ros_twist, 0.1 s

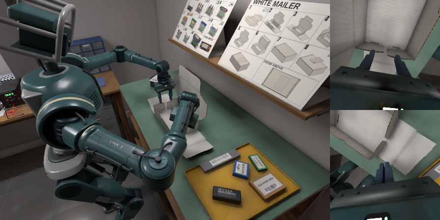R 447 -191 116, -1 29 -96, 69 -69 -22, 4. L 499 115 83, 1 -2 -100, -100 0 -1, 56. Base. Camera 177 -742 703, 27 75 -61, 92 -39 -8

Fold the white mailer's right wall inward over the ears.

right_twist: {linear: {x: 0.037, y: -0.154, z: -0.014}, angular: {x: 0.04, y: 0.19, z: -0.68}}
right_gripper: {position: 0.000}
left_twist: {linear: {x: 0.000, y: 0.000, z: 0.000}, angular: {x: 0.00, y: 0.00, z: 0.00}}
left_gripper: {position: 0.056}
cmd_vel: {linear: {x: 0.000, y: 0.000}, angular: {z: 0.00}}
